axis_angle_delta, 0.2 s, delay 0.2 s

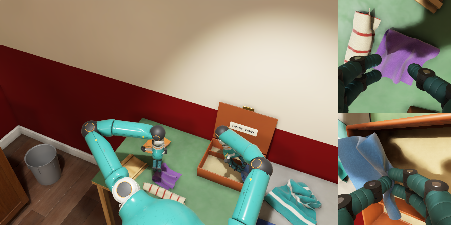R 586 -109 88, 0 -51 -86, -8 85 -51, 0, tips 0 -12 143, 12 0 145, -12 2 144. L 371 246 120, 1 0 -100, 94 35 1, 33, tips 0 25 145, 12 -25 146, -12 -25 146. Base. Camera -437 -284 1336, 65 38 -66, 51 -86 0

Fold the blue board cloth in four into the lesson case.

right position: 0.0 2.4 -1.7; rotation: -0.52 -0.79 0.32 1.9; gripper: 0.0; thumb: 0.0 1.2 -0.5; index: 0.0 -0.9 -0.4; middle: 0.0 -0.7 -0.4
left position: 0.0 0.0 0.0; gripper: 3.3; thumb: 0.0 0.0 0.0; index: 0.0 -0.1 0.0; middle: 0.0 0.0 0.1
base: 0.0 0.0 0.0
